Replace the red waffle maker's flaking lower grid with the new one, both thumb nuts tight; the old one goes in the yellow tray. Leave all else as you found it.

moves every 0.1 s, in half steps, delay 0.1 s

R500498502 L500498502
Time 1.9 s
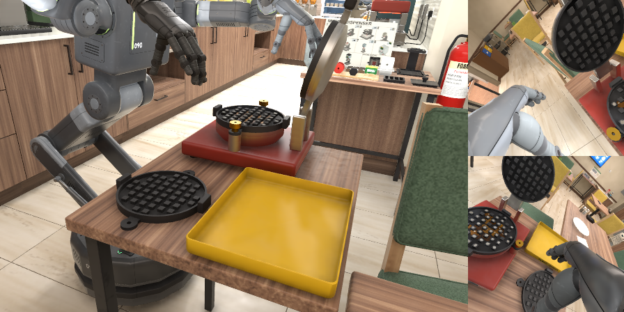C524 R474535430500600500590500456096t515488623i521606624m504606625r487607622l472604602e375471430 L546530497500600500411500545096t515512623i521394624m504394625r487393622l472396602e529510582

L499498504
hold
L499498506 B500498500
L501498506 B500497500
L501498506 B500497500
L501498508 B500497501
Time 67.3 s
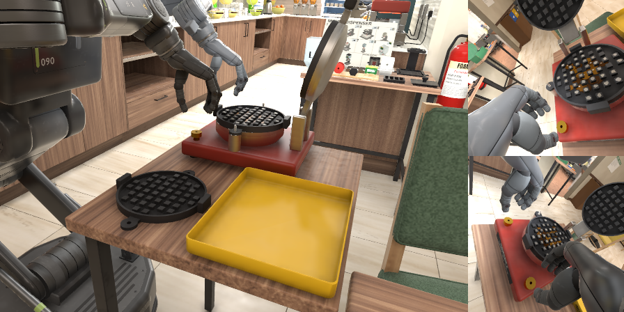C524 R482557448500600501596500529038t515520625i521574626m504574625r487574622l472575610e436504364 L500557491500600500400500505039t515480625i521426626m504427625r488426622l473425609e472498570

Lt500527499i495474498m502522461r502531459l507536472
Lt501520497i497483497m502512467r503521455l505529457
Lr501506469l502512464
Lm500502493l500501480
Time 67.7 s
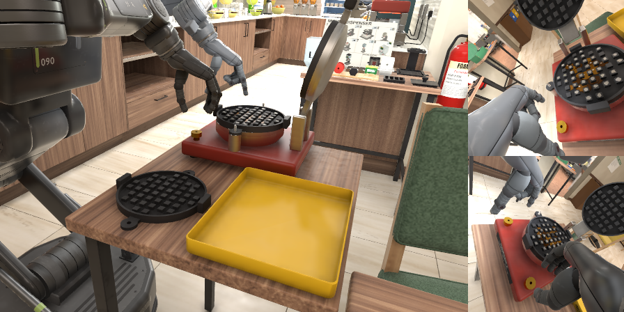C524 R482557448500600501596500529038t515520625i521574626m504574625r487574622l472575610e436504364 L500557491500600501400500505067t515508624i516396624m506455584r490460581l479461580e472498570

Lm500500495r500499496
Lr500500498l500499497
Rt500497500i499504500m500496498r500499499 Lr500499499l500499499
Rt500488501i498514501m500484489r500490496l501496499
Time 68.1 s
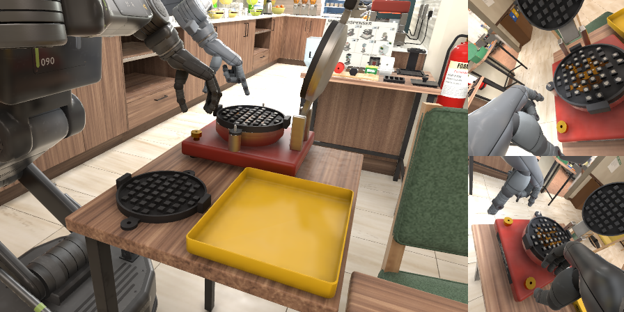C524 R482557448500600501596500529038t515520625i521574626m504574625r487574622l472575610e436504364 L500557491500600501400500505072t515512623i516395624m506456575r490460567l479461560e472498570

Rt500477501i496524500m501473471r501473479l504479491
Rt500473498i495526497m501478462r502469459l507466474
Rt500480497m502488467r503479456l506470459
Ri498508498r501494469l502488462
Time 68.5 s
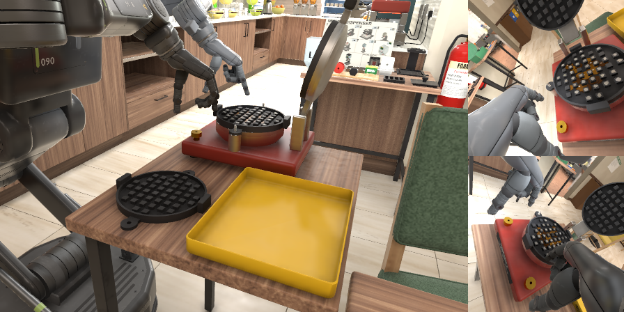C524 R482557448500600501596500529059t515498626i517598626m505547596r489546598l476552598e436504364 L500557491500600501400500505072t515512623i516395624m506456575r490459566l478461560e472498570

Rm500498493l500498481
Rm500500495r500501496l500500495
Rt501502501i500492502r500501498l500500497 Lt500498501i500502501
R505500497500504500500t501507502i500488502 L502498498500502500500t499493501i499507501
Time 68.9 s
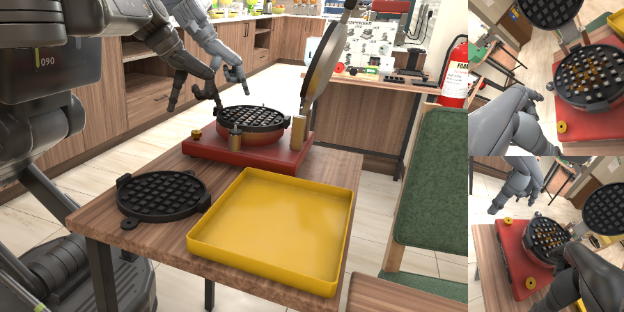C524 R482557448500600501596500529072t514488623i515606624m506543577r490540568l479538563e436504364 L500557491500600501400500505072t515512623i516395624m506456575r490459566l478461560e472498570

R511500494502510498500t501511501i500488501m500500499 L507498497498504500500t499488501i499511501
R518502489502516498500t500513500i500488494 L511500496498506500500t500486501i500512500
R520502487502518500500t500510500i500489489 L515500492498506500500i500513492
R522504487504520501500i501488483 L518502491498508500500i500513485
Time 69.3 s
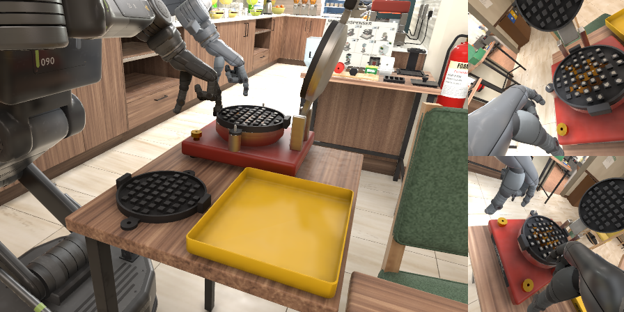C524 R485558447500600502597499523053t515499626i515589624m506544574r490540566l478539560e437504365 L502558490500600500400500507054t515501626i515407625m506456575r490459566l478461560e472499571

R522504487504522499500t500501497i501490488 L522502491498510500500t500499497i501511484
R522502487502522498500t500506492i500497494 L526502490496512501500t500495493i501509491
R522502487502520498500t500511484i500497499 L528502488496512501500t501490485i501503497
R522504487504520501500t500510485 L531504487496512499500t500490484i500503499
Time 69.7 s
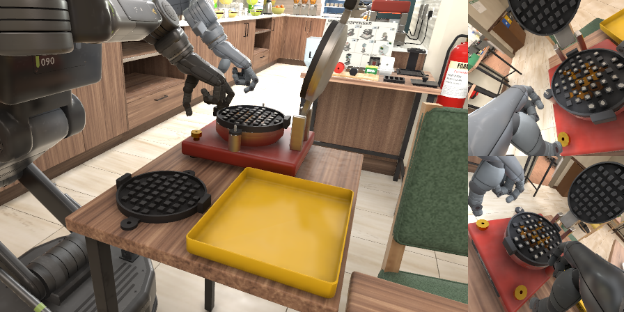C524 R490559445501600504600499508038t516506622i516576608m506544574r490540566l478539560e438506366 L507558488499600498401499514039t516494623i516423608m506456575r490459566l478461560e472500571

R523504485504520501500t500509490i500497500 L532504487496514499500t500491489
R525502486502520498500t500500502i501496499r500500499l501500499 L534506487496514501500t499501503i501504499m500500499r500500499l501500499
R524502488502522498500t500500499i500499500r500499500l501500500 L534504487494514501500t500502500i500501500l501500500
R522504487502522500500t500500499r500499500 L532504487494514499500t500498497
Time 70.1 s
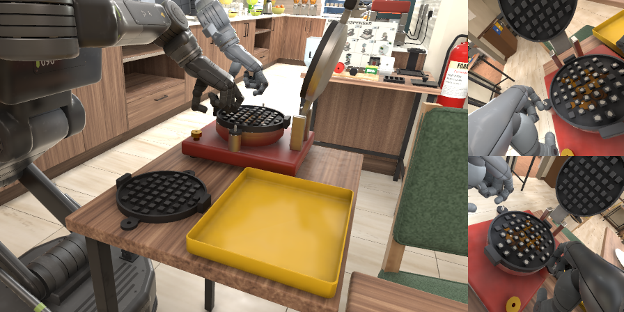C524 R496560442501600506600499493025t516518609i517573608m506544574r490540566l478539560e439507367 L514560486498600495403499524026t516483609i517427607m506456574r490459566l479461560e472501571

R522502487504520501500t500504497i500496499m500500498r500500499l500501499e507500509 L530504489496512499500t501498495e505496493
R522502487504520499500t500508498i501491497m500500497r500500497l501500497e506498511 L526502488496512499500t501497498
R522502487502520498500t501502499i500502500m500500501r500501500l500501500 L522500489496510499500i500501500
R520504487502520498500m500500502l500500501 L517502493498508500500t500494499i501505498m500500498r500500498l500500498
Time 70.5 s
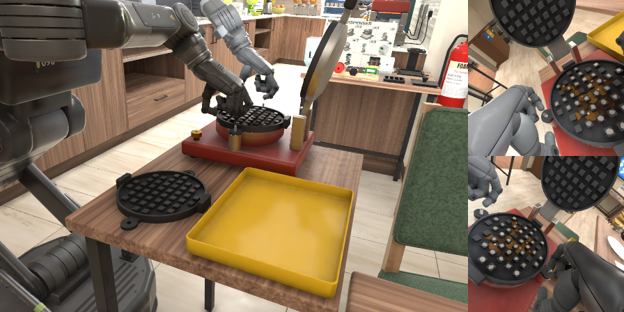C524 R501561440502600508597500478020t516521607i517568606m506544573r490540565l479539558e440508370 L521561483497600492406500533025t517482606i517427607m506456574r490460566l479461560e474501569

R520504487502520500500r500500502 L515502494498506500500t500498500i500499500m500500501r500500501l500501500
R518502489502518500500t500499500 L513500494498506500500m500500501r500500501
R513500492502512498500 L509498495l500500501
R507500495502508498500
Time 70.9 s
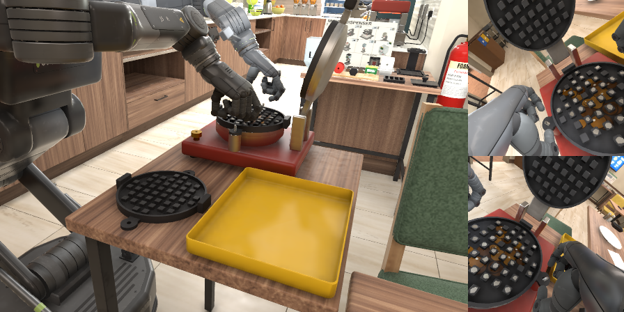C524 R506562438504599510593500464023t517520607i517573608m506544574r490540566l479539559e442509372 L525562482496600491408500538022t517479606i517427607m506456574r490460566l479461559e475501568

hold
hold
L498498500
L498500500
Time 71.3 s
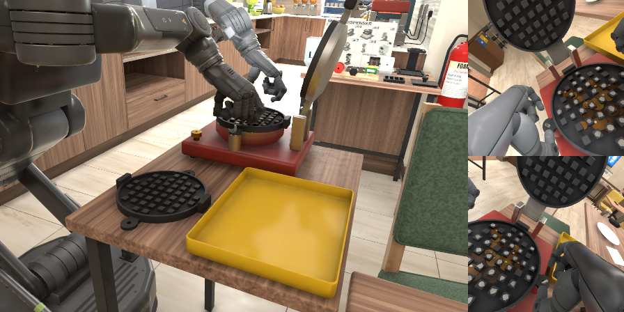C524 R507562437504599510592500461023t517520607i517574608m506544574r490540566l479539559e442510373 L526562482496599491408500539023t517479607i517426607m506456574r490460566l479461560e475501568

R496510499498498500500 L498512500
R496526499 L498526500500502500500
R496530499 L498530500
R496524499 L498522500
